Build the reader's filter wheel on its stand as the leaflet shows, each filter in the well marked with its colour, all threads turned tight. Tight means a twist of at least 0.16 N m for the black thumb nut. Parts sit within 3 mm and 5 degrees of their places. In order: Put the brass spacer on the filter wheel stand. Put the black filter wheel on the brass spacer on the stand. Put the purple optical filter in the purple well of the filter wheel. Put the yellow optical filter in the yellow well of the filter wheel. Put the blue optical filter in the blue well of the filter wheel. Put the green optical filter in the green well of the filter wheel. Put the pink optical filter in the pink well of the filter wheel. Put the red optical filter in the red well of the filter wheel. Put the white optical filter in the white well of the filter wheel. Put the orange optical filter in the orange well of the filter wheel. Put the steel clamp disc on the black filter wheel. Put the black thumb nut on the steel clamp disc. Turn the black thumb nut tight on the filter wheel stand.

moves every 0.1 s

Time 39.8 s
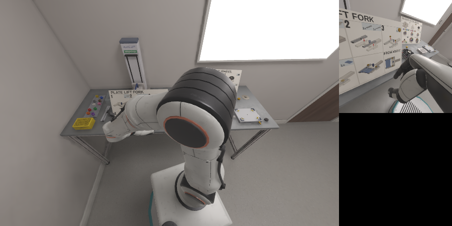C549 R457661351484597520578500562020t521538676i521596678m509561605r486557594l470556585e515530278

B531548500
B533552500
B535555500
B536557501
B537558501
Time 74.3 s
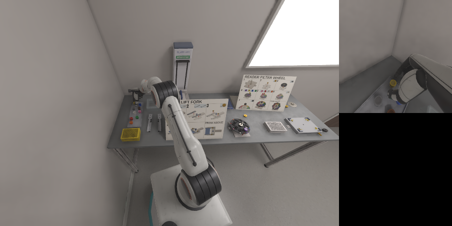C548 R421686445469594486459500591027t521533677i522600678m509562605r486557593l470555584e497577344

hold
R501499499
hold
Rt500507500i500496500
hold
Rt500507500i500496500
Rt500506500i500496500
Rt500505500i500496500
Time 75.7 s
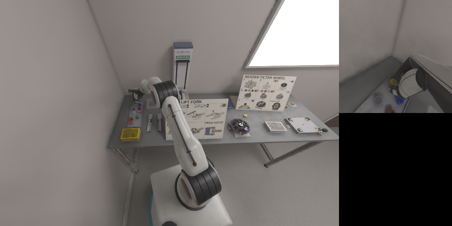C548 R421686445469594486459500591008t522547677i522590679m509562605r486557593l470555584e497577344

Rt500507498i500494498m500500497r500500497l501501498
Rt501511497i501490497m500499495r500500496l501501496
Rt501510497r500500496
Rt501511497i502489497m500500495r500500496l501501496
Rm500500495r500500496l501501497
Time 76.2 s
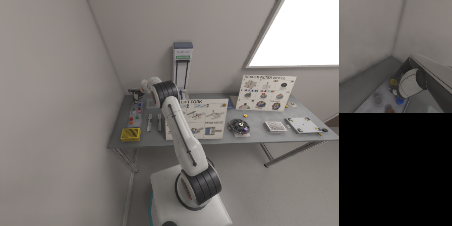C548 R421686445469594486459500591006t522549677i522590678m509562600r486557589l470557580e497577344

Rr499500496l500501497
Rm500500496r499501496l500500497
Rm500500496r500501496l500500497
R500497499m500500496r500501496l500501497
R501493499m500500496r500501497l500501497
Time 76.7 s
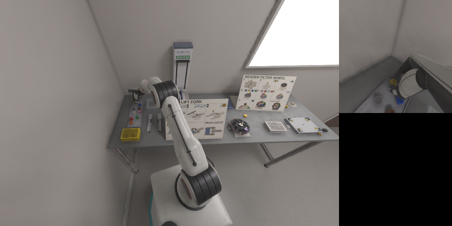C548 R421685445469594486459500591006t522549677i522589678m510562593r486558583l470558575e497577343

R502486499
R503478500m500501497r499502498l500501498
R505470500501500500500
R508463499501499500500
R512459497501498501500m500501499r500502499
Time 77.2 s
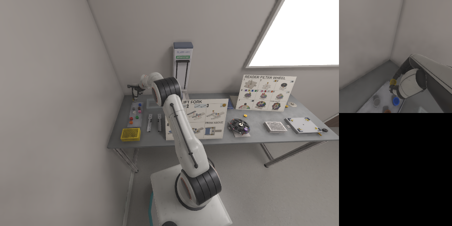C548 R423673445468594487459499591006t522549677i522589678m510563589r486560580l469559572e500570340

R517459495501498500500
R521461493501498500500
R525466491501497500500
R530470489501497499500
R536474487501498499500
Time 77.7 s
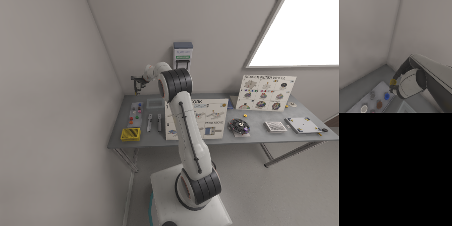C548 R435653442469594489455496589007t522549677i522589678m510564588r486561579l469559572e508556331

R541479484502498499500
R546484483502498498500
R548488482501499498500
R550491482501499497500
R551494484501499497500
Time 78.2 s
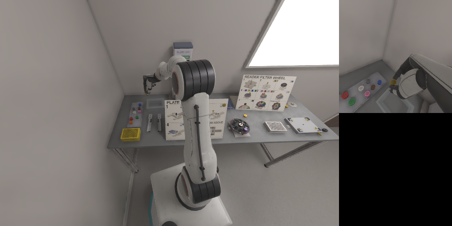C548 R456645434471595493454493589007t522549677i522589678m510564588r486561579l469559572e519544319

R552495486500499496500
R552496487499499496500
R552496488499499496500
R553497489499499495500
R553497490499499495500
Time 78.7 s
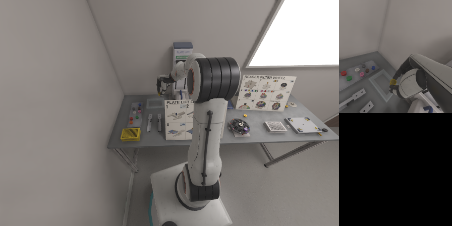C548 R487643427478597495453494588007t522549677i522589678m510564588r486561579l469559572e528538310

R553497492499499495500
R552497493498499495500
R552497494497499495500
R554498496496498495500
R553498497495497496500
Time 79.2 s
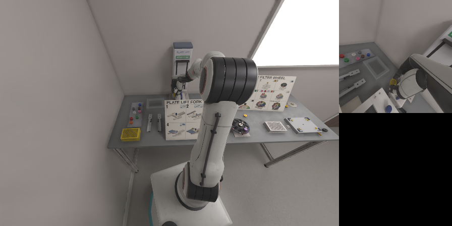C548 R516641424485599492451500587007t522549677i522589678m510564588r486561579l469559572e534538308

R553499498494496496500
R553499499492494497500
R553498501490493498500
R554497501489492499500
R553497499489492501500
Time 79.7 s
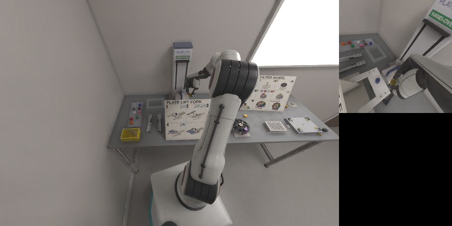C548 R545640423491597476442514580007t522549677i522589678m510564588r486561579l469559572e544545319

R554495496490494502500
R553493492493497502500
R552491488495499502500
R552491484497501502500
R552493482499504503500
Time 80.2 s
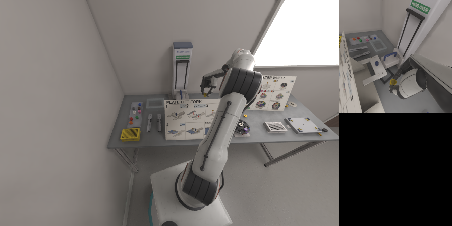C548 R573636417488593466437519575007t521549677i522589678m510564588r486561579l469559572e558554327

R551494480500506503500
R550495478501507503500
R548496477502508503500
R549499475503510503500
R547502475503511503500
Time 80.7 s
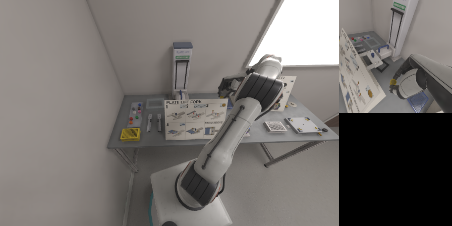C548 R601635406476593472448512585007t521549677i522589678m510564588r486561579l469559572e570556321

R547505474503511503500
R547508474503512502500
R544512475503512501500
R541515477504512501500
R537521480503511501500
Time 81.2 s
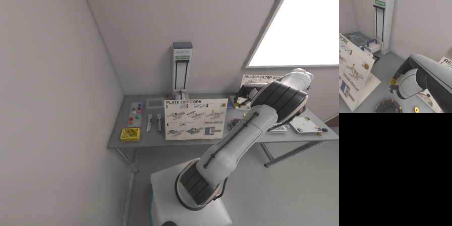C549 R623638395467593486469504595007t521549677i522589678m510564588r486561579l469559572e577556314

R533526483503509500500
R527529488502507499500
R523532491502507499500
R518535495502505498500
R514537498501504498500
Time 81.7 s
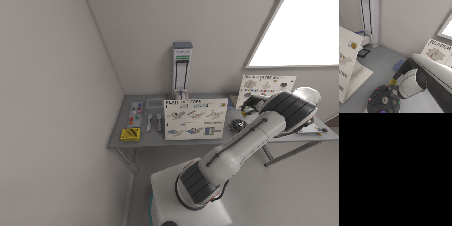C549 R638655389464593494483500599007t521549677i522589678m510564588r486561579l469559572e586563311

R510534501
R506528503500501498500
R502522503
R499515501
R499508500
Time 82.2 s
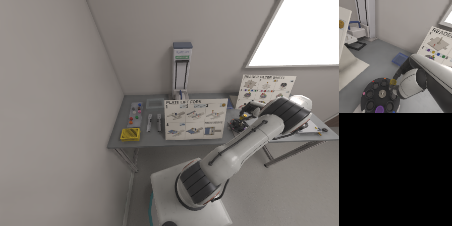C549 R641669389465594495486500599007t521549677i522589678m510564588r486561579l469559572e590570313

R499502500
hold
R499499500
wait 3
R498499500
hold
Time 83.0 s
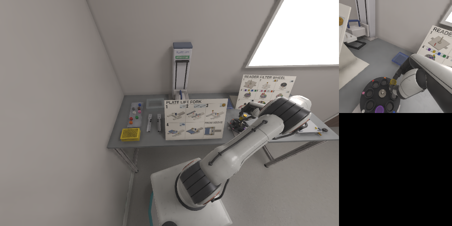C549 R641670390466594495486500599007t521549677i522589678m510564588r486561579l469559572e590570313

R498499500
hold
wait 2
R500500499
R500500498500499500500
R499501497500498500500
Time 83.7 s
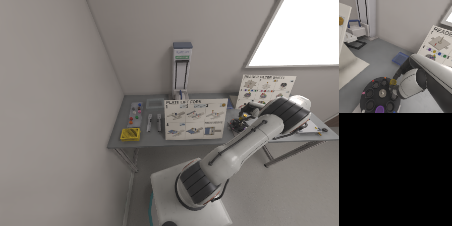C549 R641670389466594495485500599007t521549677i522589678m510564588r486561579l469559572e591570313

R499503498
R499504499500499500500
R499504500
R499504500
R499505500
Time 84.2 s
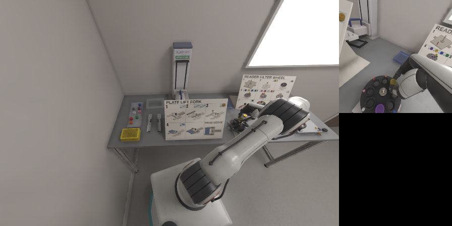C549 R641673389466594494483500599007t521549677i522589678m510564588r486561579l469559572e591571314

R499505499
R499504499
R499504499
R499504500
R499499500
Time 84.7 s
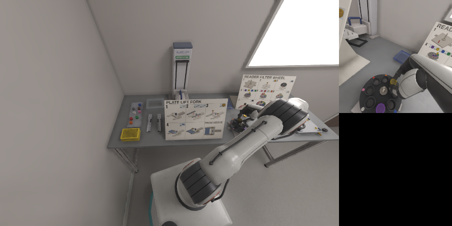C549 R641675389466594494483500599007t523549677i522589678m510564588r486561579l469559572e592572314

hold
hold
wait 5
R500500500
R499501500
hold
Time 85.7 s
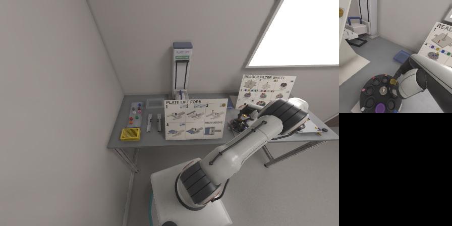C549 R641675389466594494484500599007t523548677i522589678m510564588r486561579l469559572e592572314

R499500499
hold
R499501499
R500500499
hold
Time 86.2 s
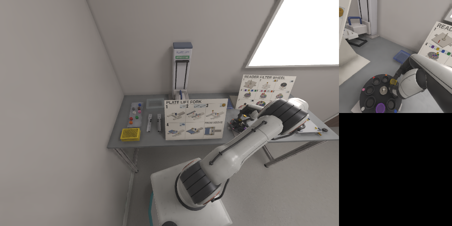C549 R641675389466594494484500599007t523549677i522589678m510564588r486561579l469559572e592572314

R500500500
hold
R499500501
R499500500
hold
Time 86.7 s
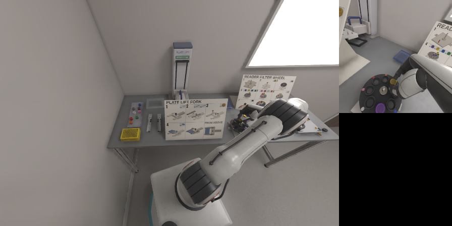C549 R641675389466594494484500599007t523548677i522589678m510564588r486561579l469559572e592573314

Rt498510497
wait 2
Rt499507498i501493498
Rt500502500i500498500
Rt500499500i500501500
Rt500498500i500501500
Rt500498500i500502500
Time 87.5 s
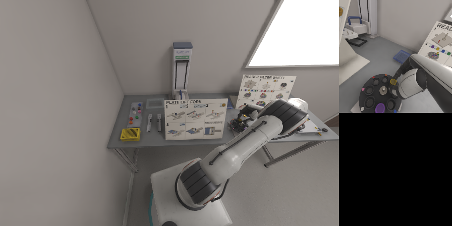C549 R641676389466594494483500599009t524547677i522591678m510564588r486561579l469559572e592573314

Rt500497500i500502500
R499499499t499489500i500507500m500500503r500499502l500499502
Rt498488500m499498510r500495505l501496504
Rt497488500i500503500m499497511r500497508l500499506
Rt497492500i500499500m499498511r500499505l501499504
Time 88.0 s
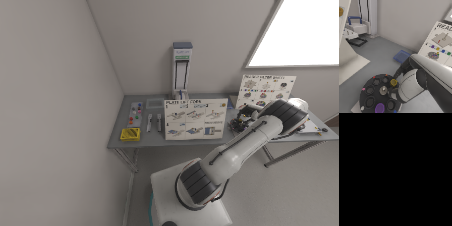C549 R641675389466594494483500599023t523535677i522598678m509561598r486557586l469557577e592573314

R499499500t497496499i499498500m500500503r500500504l501499508
R499498500m500500503r500500503
R499496500t497500500m500500503
R499493499t498501500m500500503r500500503
R498490500t500503500m500501503r500500503
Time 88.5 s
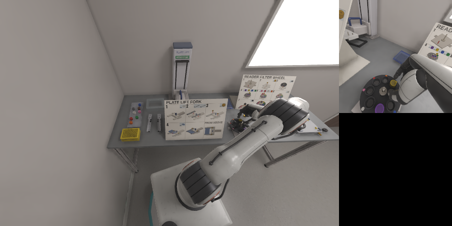C549 R641674389466594494483500599025t519533676i521597678m509560603r486557590l470555584e592572314

R497485502t502504500r500500503
R493482505500501500500t502504500m500501502r500500503
R485479509499501501500
R477478513497500501500
R468476517497499502500
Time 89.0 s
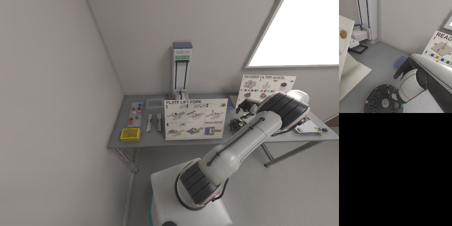C549 R633663394465593492484502599021t521537676i521596678m509561605r486557594l470555584e586566315

R462475519496497502500
R458476519496496502500
R455478519496496502500l500500501
R454480518497496502500
R454481518497497502500
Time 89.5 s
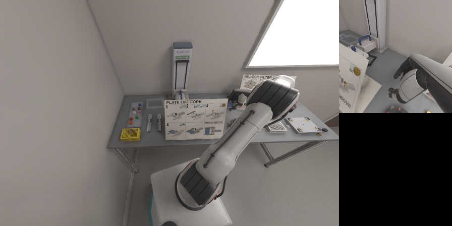C549 R610651404463591483477509597021t521537676i521596678m509561605r486557594l469555585e575557318

R453482517497498502500
R453483517498498501500
R453484517498498501500l501500500
R453485516498499501500
R452486516498500500500
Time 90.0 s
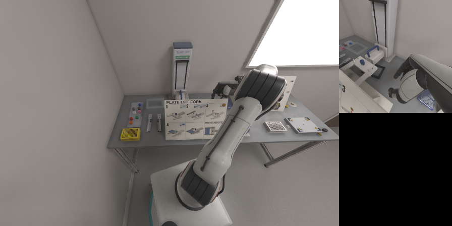C548 R586645413462590477473513595021t521537676i521596678m509561605r486557594l470555585e566552319

R451487514
R451488513500501500500
R451489512500502499500
R450490512499502499500
R448492510499502499500
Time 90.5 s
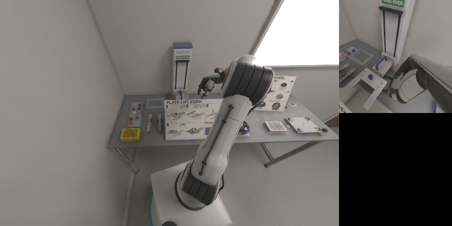C548 R559640420463590476476516596021t521537676i521596678m509561605r486557594l470555585e553546317

R448496508500503499500
R448499505501504499500
R449502503501504499500
R449504501501503499500
R449506499501501499500
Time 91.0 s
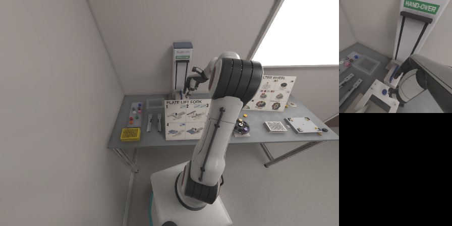C548 R531641423464591477482517597021t521537676i521596678m509561605r486557594l470555585e541541313

R448507497501499499500
R448507497502497499500
R448507497502495499500
R448506498502493499500
R448506500502491500500
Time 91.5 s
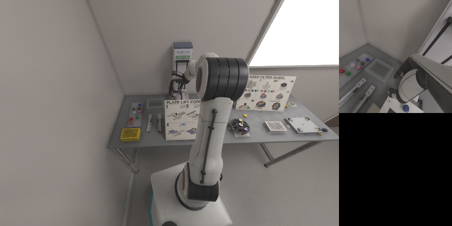C548 R502646422469592476473516595021t521537676i521596678m509561605r486557594l470555585e532539312

R448505501502489501500
R449505502502489501500
R448505504503489501500
R449505507503490501500
R450506509503492501500
